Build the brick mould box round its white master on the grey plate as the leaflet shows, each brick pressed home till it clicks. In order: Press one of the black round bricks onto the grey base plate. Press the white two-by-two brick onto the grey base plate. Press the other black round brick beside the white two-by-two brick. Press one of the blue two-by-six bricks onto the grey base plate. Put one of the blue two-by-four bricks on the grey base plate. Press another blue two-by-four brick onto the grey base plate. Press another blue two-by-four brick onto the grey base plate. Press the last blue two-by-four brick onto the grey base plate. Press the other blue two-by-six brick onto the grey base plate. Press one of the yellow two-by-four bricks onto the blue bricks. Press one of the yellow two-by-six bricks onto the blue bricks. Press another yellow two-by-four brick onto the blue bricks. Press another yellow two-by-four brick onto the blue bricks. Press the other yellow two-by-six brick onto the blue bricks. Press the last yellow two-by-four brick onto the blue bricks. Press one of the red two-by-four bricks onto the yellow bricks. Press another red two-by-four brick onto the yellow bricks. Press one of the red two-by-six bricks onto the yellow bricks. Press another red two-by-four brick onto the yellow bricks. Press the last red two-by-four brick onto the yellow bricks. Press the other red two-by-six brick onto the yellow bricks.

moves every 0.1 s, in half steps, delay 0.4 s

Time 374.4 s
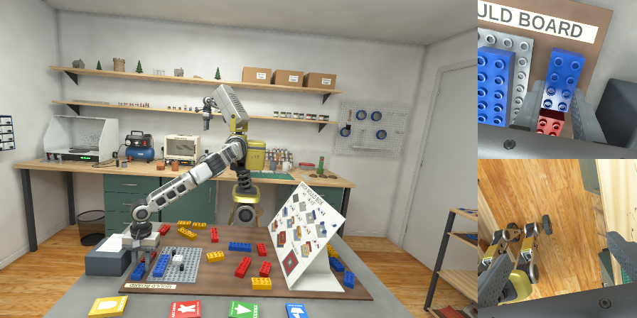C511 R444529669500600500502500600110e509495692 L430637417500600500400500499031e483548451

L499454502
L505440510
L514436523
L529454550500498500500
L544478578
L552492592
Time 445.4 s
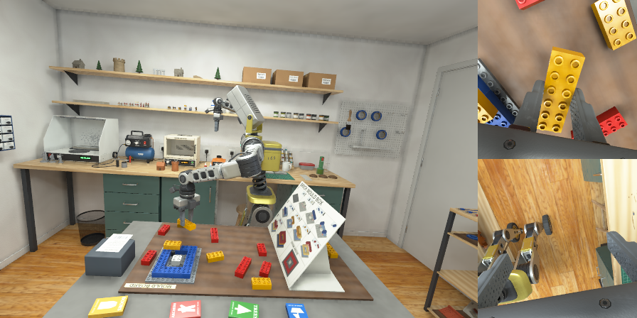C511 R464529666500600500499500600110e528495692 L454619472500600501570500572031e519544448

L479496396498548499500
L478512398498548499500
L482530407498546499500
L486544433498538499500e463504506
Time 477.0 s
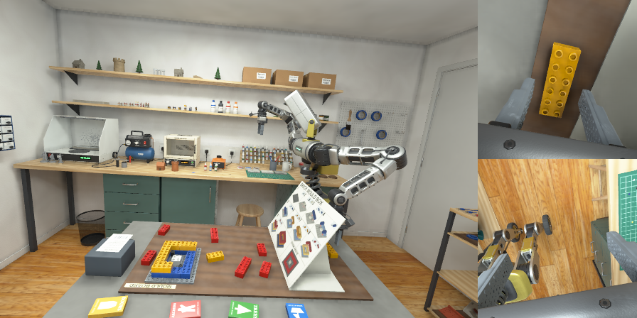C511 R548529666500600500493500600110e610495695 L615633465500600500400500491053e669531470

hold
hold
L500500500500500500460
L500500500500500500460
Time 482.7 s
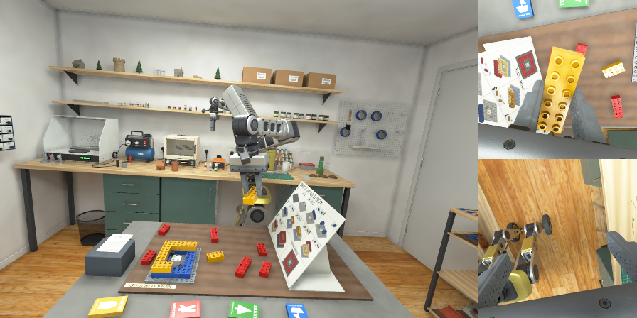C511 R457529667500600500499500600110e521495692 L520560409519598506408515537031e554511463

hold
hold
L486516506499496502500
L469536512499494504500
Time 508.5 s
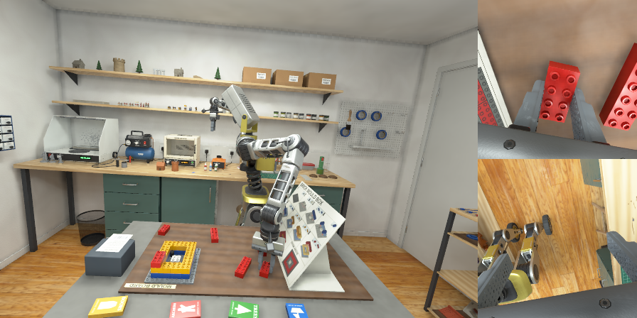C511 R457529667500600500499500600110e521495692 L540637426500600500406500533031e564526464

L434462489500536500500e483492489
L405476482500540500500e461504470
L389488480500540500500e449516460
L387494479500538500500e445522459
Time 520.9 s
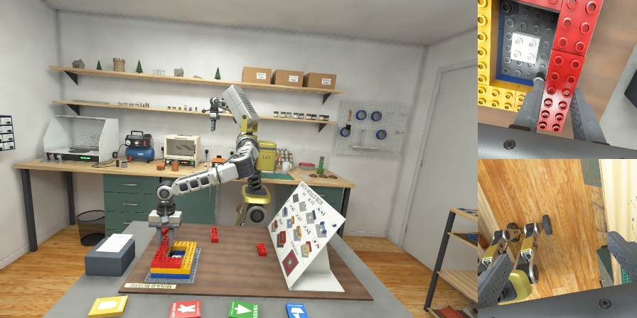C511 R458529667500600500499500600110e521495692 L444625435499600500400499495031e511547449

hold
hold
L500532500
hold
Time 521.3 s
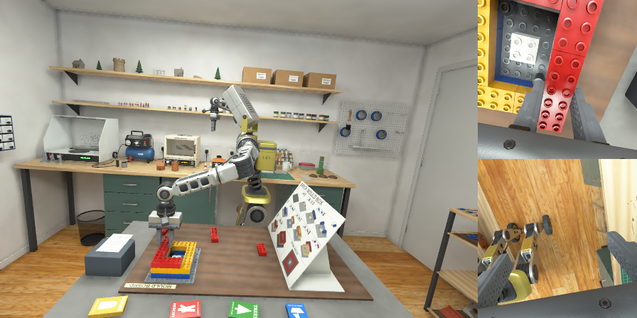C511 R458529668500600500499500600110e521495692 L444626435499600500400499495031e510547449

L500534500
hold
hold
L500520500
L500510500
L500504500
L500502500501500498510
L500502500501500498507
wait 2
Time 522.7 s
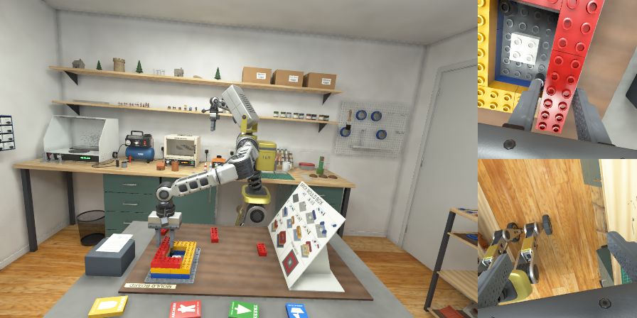C511 R457529667500600500499500600110e521495692 L444626435500600500400500495038e510547449

L520448497498500499500
L542454498496498499515
L577478502495498496500
L605506506493500494500e574448503
L617522512495500494500
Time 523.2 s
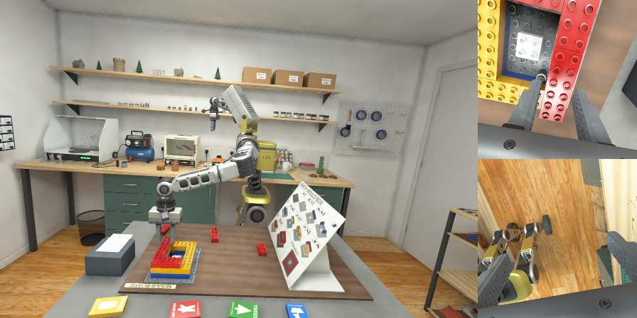C511 R457529667500600500499500600110e521495692 L446619435500600500400500495038e514544448

L621528521497498495500
L623528530
L621522536
L620518540e559444534
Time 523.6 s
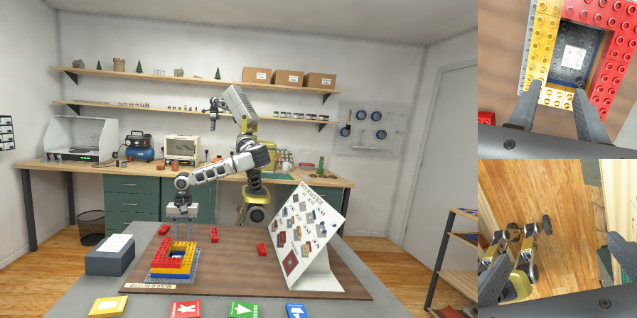C511 R457529667500600500499500600110e521495692 L467618436503600495400503494038e529532449

L619516541e556448537
L620512540504498501500e556452542
L620508538505498504500e555454547
L621506536505500504500e550458550
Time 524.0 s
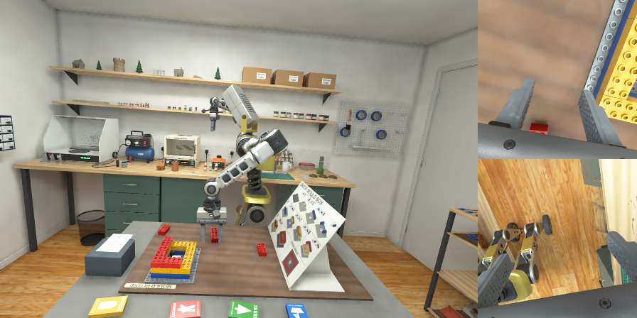C511 R457529667500600500499500600110e521495692 L494623444505600494400504494053e543519455

L618506533505500504500
L599510525505500504500e513468527
L576512518e486474506
L547512510502500501500e479486494
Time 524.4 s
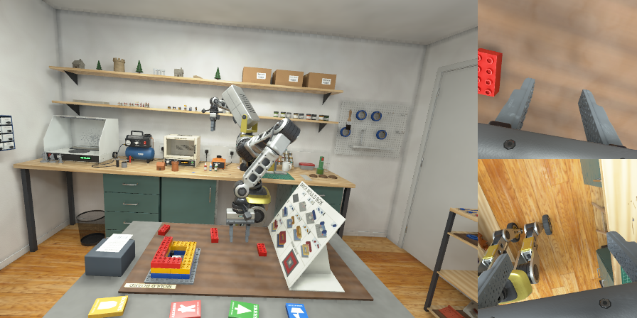C511 R457529667500600500499500600110e521496692 L521625452502600497400502493053e555509465

L522510504e482498490
L508506500e488502492
hold
hold
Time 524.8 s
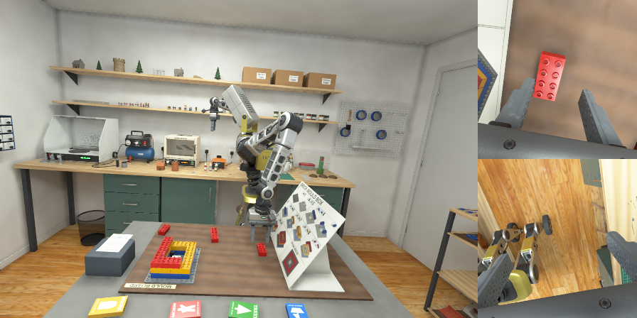C511 R457529667500600500499500600110e521495692 L538627456500600500400500493053e555503469

L500516500
L500532500
L499538498
L500534500
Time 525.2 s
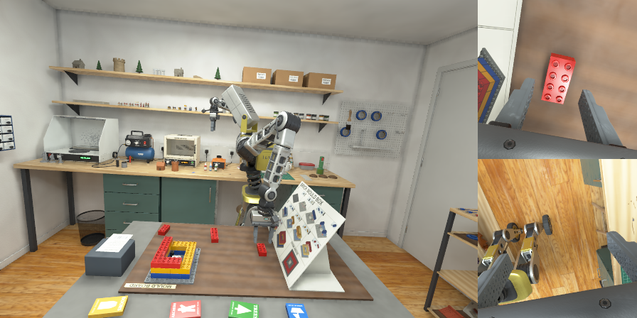C511 R457529667500600500499500600110e521495692 L539628456500600500400500493053e554503468

L502524501
L500514500
hold
hold
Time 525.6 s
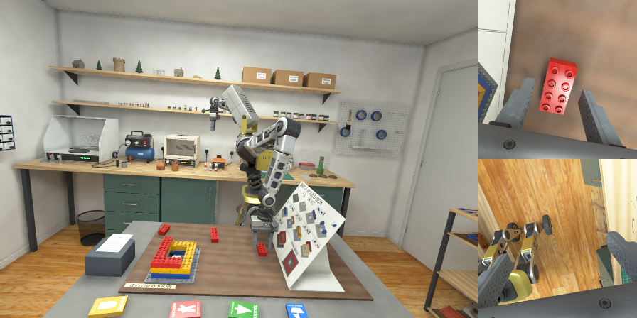C511 R457529667500600500499500600110e521495692 L539636456500600500400500493053e555510464

L500500500
L500500500500500500460
L500500500500500500460
L500500500500500500460
L500500500500500500490
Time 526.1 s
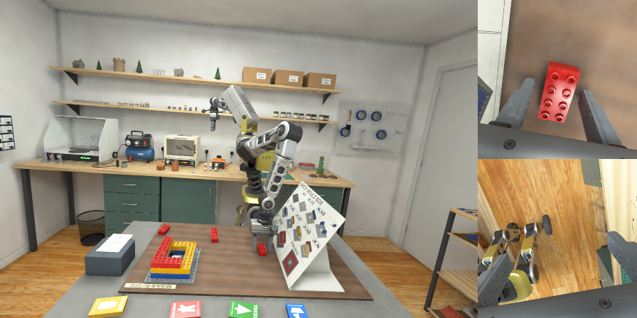C511 R457529667500600500499500600110e521495692 L539637456500600500400500493053e555513463

L500500500500500500490
L500500500500500500490
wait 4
L500478500
L498460499500504500500
L492464500500516500500
L477478500498530499500
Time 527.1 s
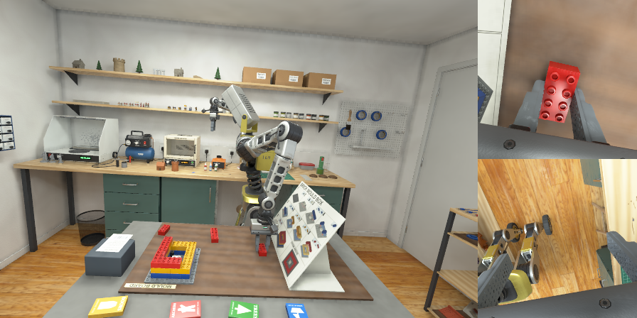C511 R457529667500600500499500600110e521495692 L539637456500600500400500493031e555513463

L449488495496542501500
L419492491493550502500
L401492488493552504500
L394490483493550504500
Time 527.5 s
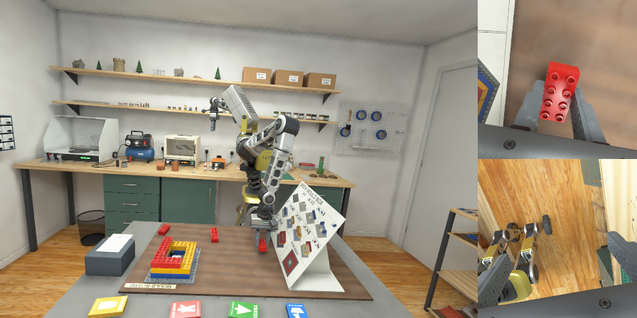C511 R457529667500600500499500600110e521495692 L538631456500600499400500502031e551505465

L394486479495550503500
L393480475497550503500
L395474473497548503500
L398468472498548501500
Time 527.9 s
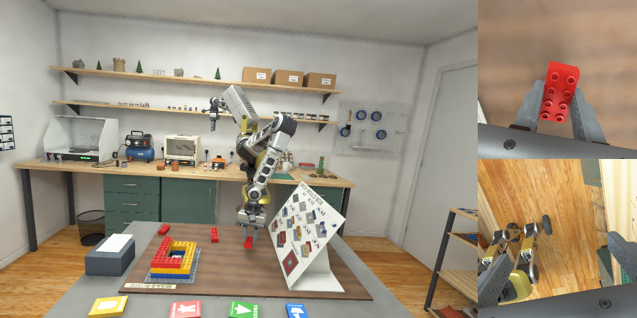C511 R457529667500600500499500600110e521495692 L519628454497600495408500538031e547508462

L398464472500548500500
L397462474502548501500e483540478
L396462478502546499500
L397462482502546494500
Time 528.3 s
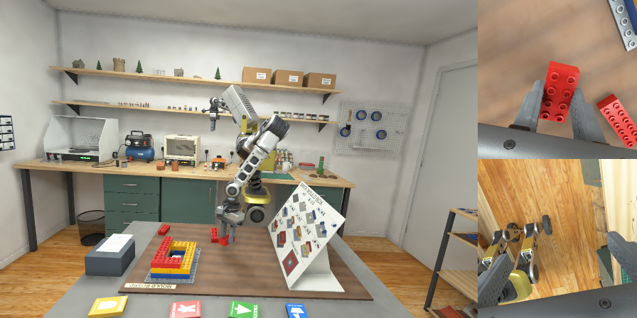C511 R457529667500600500499500600110e521495692 L496623449494600494429500570031e540510457

L402474492502544492500
L412490501502542492500
L438514505500536494500
L468534503499530496500
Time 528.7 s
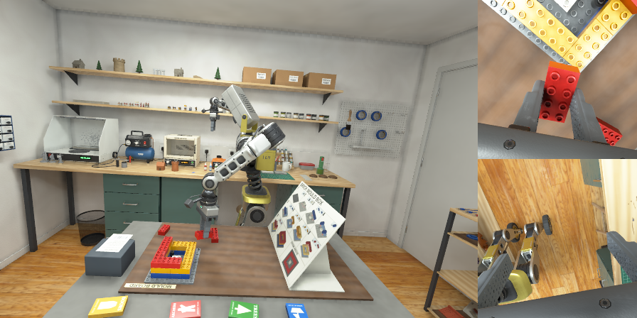C511 R457529667500600500499500600110e521495692 L473615443494600498458499591031e533520452

L487532500499522498500
L498520501500512500500
L500510500
hold
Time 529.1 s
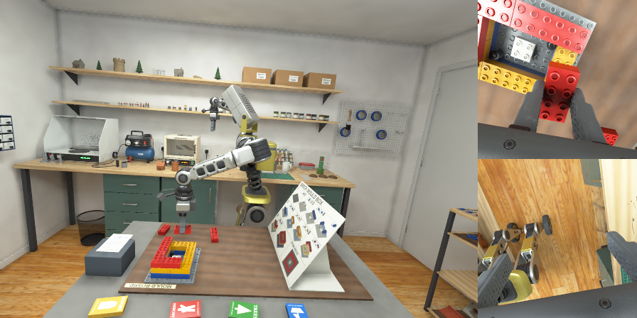C511 R457529667500600500499500600110e521495692 L456615444499600500487500599031e522533448

hold
hold
L502502501
L502508501
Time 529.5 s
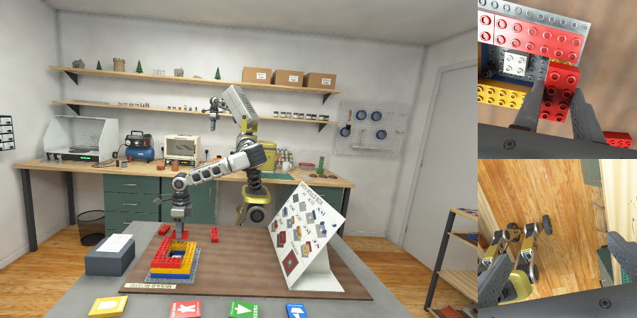C511 R457529667500600500499500600110e521495692 L455619444500600500495500600031e521535448

L502516501
L500520500
L500518500
L498516499
L498512499
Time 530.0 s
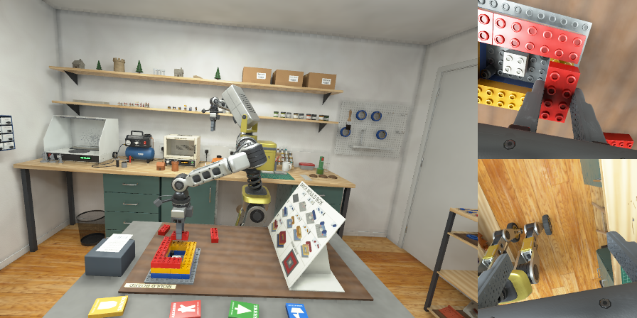C511 R457529667500600500499500600110e521495692 L456621444500600500495500600031e521535448

L498510499
L500508500
L500510500
L500514500
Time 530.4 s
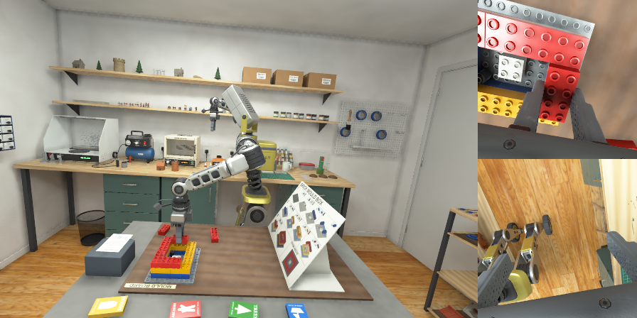C511 R457529667500600500499500600110e521495692 L455624444500600500495500600031e520537448

L500518500
L500524500
L500530500
L500530500
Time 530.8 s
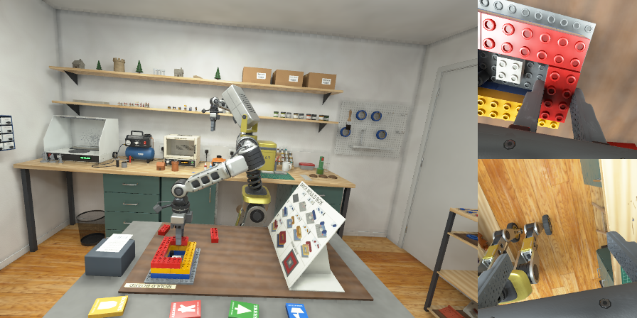C511 R457529667500600500499500600110e521495692 L455625444500600500495500600031e519538448

hold
hold
L500516500
L500508500
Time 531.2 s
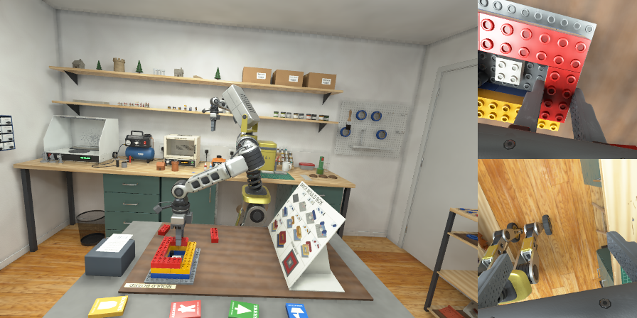C511 R458529668500600500499500600110e521495692 L455626444499600500495500600031e519538448

L500504500
L500502500500500500510
L500502500500500500507
hold
hold
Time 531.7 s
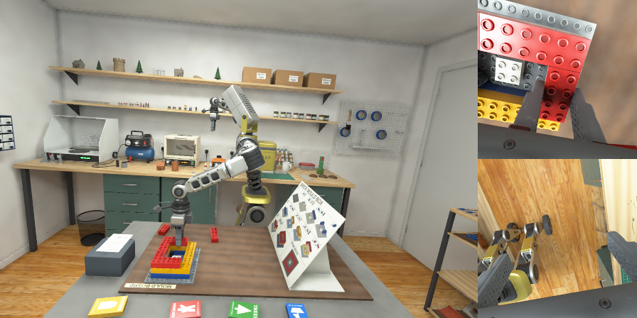C511 R457529667500600500499500600110e521496692 L455626444499600500495500600031e519538448

hold
hold
L500478500
L499456502502500501500
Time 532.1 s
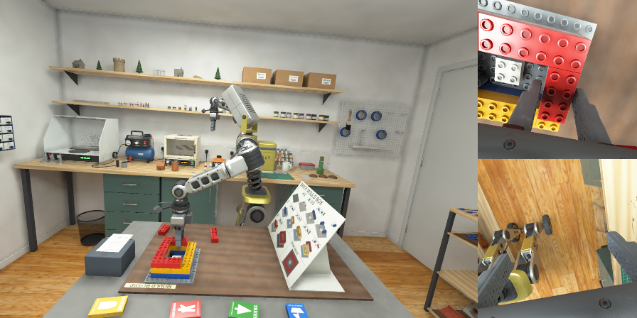C511 R457529667500600500499500600110e521495692 L455626444499600500495500600038e519538448

L503446520510502507500
L505446541520504516540
L503462561534502525540
L499480575545500532540
L487500573547498533514
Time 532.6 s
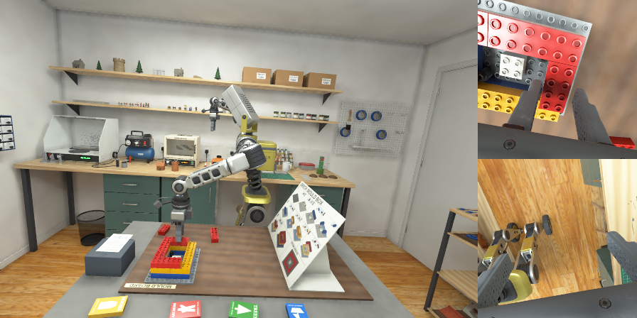C511 R457529667500600500499500600110e521495692 L455619445497600503496497600038e522533448

L470516560543496530500
L443536537535496523500
L420550518523498515500
L407556510505502504500
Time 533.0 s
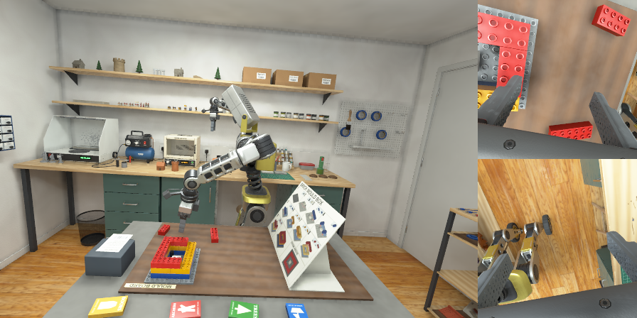C511 R457529667500600500499500600110e521495692 L455613460476592532500467594085e530527450

L407554510488508492500
L429538523472512481500
L453516538459514475500
L473500550452512473500e437522515
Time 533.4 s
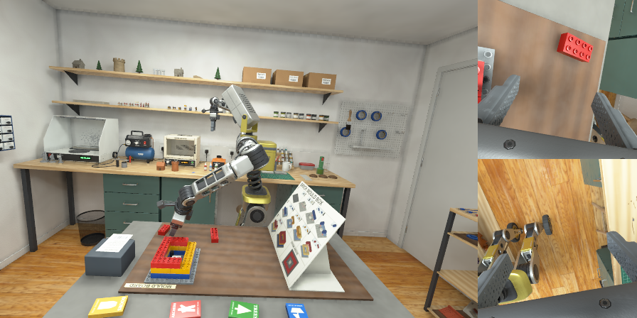C511 R457529667500600500499500600110e521495692 L439623466466581547504451587085e519541448

L486492554452510473500
L495492546459506477500
L499498537468504482500
L501502523481502488500
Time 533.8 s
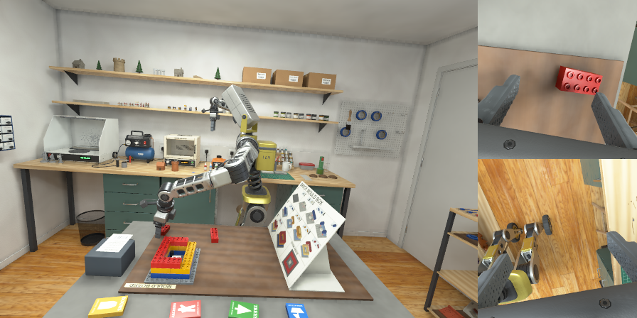C511 R457529667500600500499500600110e521495692 L427628474485596526507475597085e503552451

L501506511491502495500
L501506504
hold
L502502501501500498500
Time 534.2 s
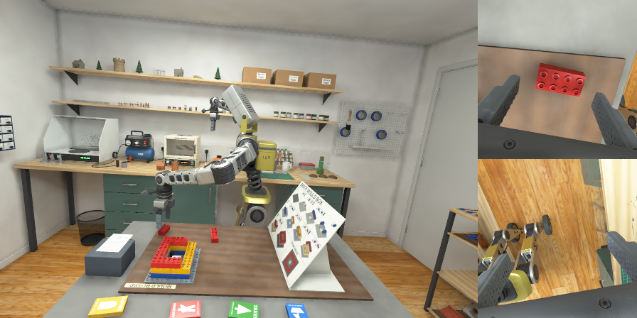C511 R457529667500600500499500600110e521495692 L426627483499600501509499600085e492555455

hold
L500500500500500500500
L500502500
L501516498
